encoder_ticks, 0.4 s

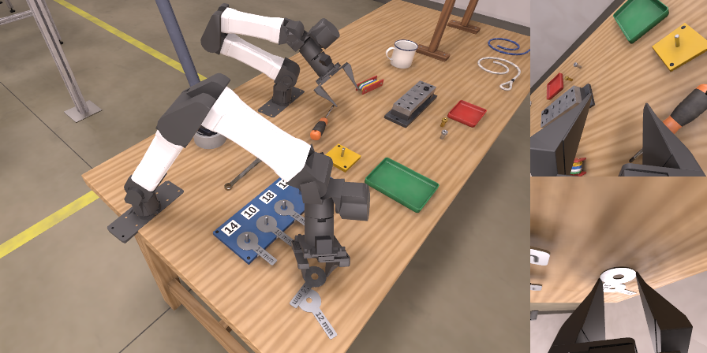R joints 20 33 88 45 122 66, 496 -203 14, 36 -43 -83, 76 65 0, 48. L joints -23 -68 163 34 72 113, 287 298 114, 80 0 -60, -48 -60 -64, 75. Camera 631 -569 706, -41 55 -72, 80 60 0
2272,2425,3049,2565,3434,2794,48,1782,1274,3903,2437,2863,3329,75

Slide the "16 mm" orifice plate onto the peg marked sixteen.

2276,2388,2999,2650,3427,2766,38,1782,1274,3903,2437,2863,3329,75
